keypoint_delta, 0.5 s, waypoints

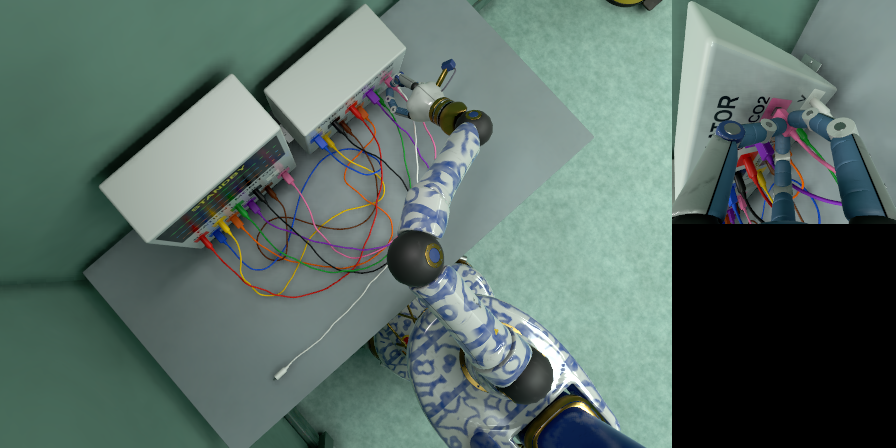R 134 1154 410, -56 60 57, 39 80 -47, 8, tips 0 -5 142, 14 5 144, -14 6 145. Base. Camera 1274, 0 100 8, 100 0 0

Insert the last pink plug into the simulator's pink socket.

R496500506501509493495496500t500500500i478494488m521492488 B500500500
